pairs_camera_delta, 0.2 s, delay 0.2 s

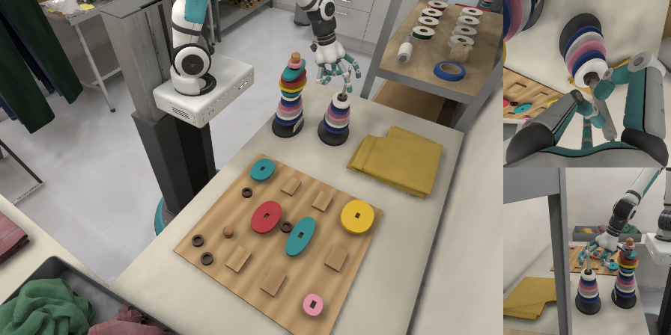R 301 -306 1083, 33 76 56, 80 10 -60, 114, tips 0 28 100, 26 -8 108, 50 67 146, -49 67 147, -26 -8 108. Base. Camera 842, 0 -65 -76

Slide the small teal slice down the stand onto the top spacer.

position x=-22 y=-44 z=-73 rotation rx=+0.8 ry=-8.7 rz=-6.8 thumb thumb_x=+0 thumb_y=-1 thumb_z=+0 index index_x=-1 index_y=+0 index_z=+1 middle middle_x=-1 middle_y=+1 middle_z=+1 ring ring_x=+0 ring_y=+1 ring_z=+0 little little_x=+1 little_y=+1 little_z=+0 | base forward=+0 left=+0 turn_left=+0.0
